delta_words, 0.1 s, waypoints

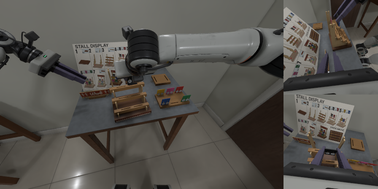R -48 251 379, -20 70 69, 96 0 27, 47. L -297 276 395, 69 71 15, 21 0 -98, 20. Base. Head 1 44. Camera 1247, 0 69 72, 100 0 0

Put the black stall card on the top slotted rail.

R left 54 down 6 away 3 ccw 1 close 11 L right 1 up 1 tipaway 0 B500500500 E499500
